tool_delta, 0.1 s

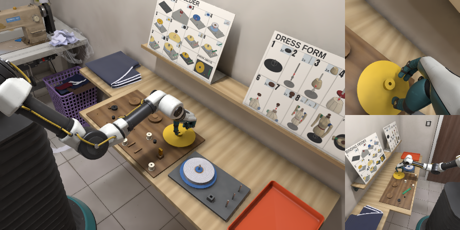R 104 842 869, 0 100 0, 67 0 75, 44, tips 15 17 124, 24 76 125, 6 76 125, -10 40 65, -21 39 60. Base. Camera 919, 5 66 75, 100 -8 0

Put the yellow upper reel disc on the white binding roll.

R514509519500500500501t500499500i500500500m500501500r500500501l500500500 B500500500
